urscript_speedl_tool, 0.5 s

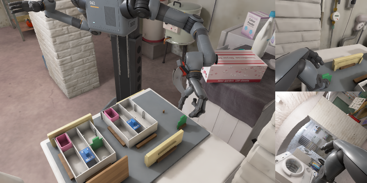R -708 313 1223, 4 -7 -100, -100 -5 -4, 96, tips 17 -13 122, 29 106 124, 6 107 125, -18 107 121. L 201 547 564, -48 79 -39, -61 2 79, 43, tips 17 -17 124, 26 -77 124, 6 -77 124, -13 -40 66. Base. Camera 646, 0 62 78, 100 0 0

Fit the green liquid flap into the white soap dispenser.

speedl(in_tool([0.000, 0.000, 0.000, 0.00, 0.00, 0.00]), a=5) # right
rq_move(0) # right
set_thumb([0.000, 0.000, 0.000]) # right
set_index([0.000, 0.000, 0.000]) # right
set_middle([0.000, 0.000, 0.000]) # right
set_ring([0.000, 0.000, 0.000]) # right
speedl(in_tool([-0.012, 0.001, 0.055, 0.01, -0.01, 0.00]), a=5) # left
rq_move(177) # left
set_thumb([0.000, -0.012, 0.001]) # left
set_index([-0.001, 0.015, 0.000]) # left
set_middle([0.000, 0.013, 0.000]) # left
set_ring([0.000, 0.000, 0.000]) # left
set_base([0.000, 0.000, 0.000])
